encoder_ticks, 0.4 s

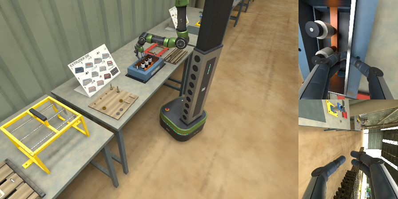R joints 67 -5 135 0 -100 1, 263 -661 1246, 35 -87 -34, 13 -32 94, 12, tips 0 -15 146, 12 14 147, -12 14 146. L joints 31 -17 109 7 -61 167, 350 370 946, -13 -5 -99, 93 33 -14, 2, tips 0 11 145, 12 -8 147, -12 -8 147. Torso joints 833. Base. Camera -912 1248 1846, 58 -45 -68, -61 -79 1
2814,1990,3584,2044,911,2055,12,0,-15,146,12,14,147,-12,14,146,2396,1856,3284,2127,1358,3950,2,0,11,145,12,-8,147,-12,-8,147,833,0,0,2048

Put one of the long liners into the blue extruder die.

2814,1990,3584,2044,911,2055,12,0,-15,146,12,14,146,-12,14,146,2396,1856,3282,2127,1360,3950,2,0,12,145,12,-10,147,-12,-10,147,833,0,0,2048
